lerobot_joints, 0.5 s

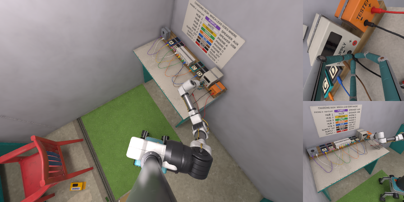R joints 33 19 -43 75 -16 -80 -98, 732 -334 66, 54 -55 -64, -45 46 -77, 9, tips 0 -11 198, 11 4 199, -10 4 199. Torso joints 488. Base. Camera 30 -1 1142, 35 10 -93, 24 -97 -1
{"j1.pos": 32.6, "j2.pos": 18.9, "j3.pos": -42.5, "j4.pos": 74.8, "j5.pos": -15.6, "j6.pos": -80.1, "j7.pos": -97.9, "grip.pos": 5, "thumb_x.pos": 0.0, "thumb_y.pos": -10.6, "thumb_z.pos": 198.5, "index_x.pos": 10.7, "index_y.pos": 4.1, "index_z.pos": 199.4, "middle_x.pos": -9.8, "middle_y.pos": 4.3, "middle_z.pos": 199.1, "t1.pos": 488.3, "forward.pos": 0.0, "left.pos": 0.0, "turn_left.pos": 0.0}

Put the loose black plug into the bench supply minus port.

{"j1.pos": 32.7, "j2.pos": 19.0, "j3.pos": -42.4, "j4.pos": 74.4, "j5.pos": -15.5, "j6.pos": -79.8, "j7.pos": -98.0, "grip.pos": 0, "thumb_x.pos": 0.0, "thumb_y.pos": -10.0, "thumb_z.pos": 198.4, "index_x.pos": 7.4, "index_y.pos": 4.1, "index_z.pos": 198.5, "middle_x.pos": -7.0, "middle_y.pos": 4.0, "middle_z.pos": 198.5, "t1.pos": 488.3, "forward.pos": 0.0, "left.pos": 0.1, "turn_left.pos": 0.0}
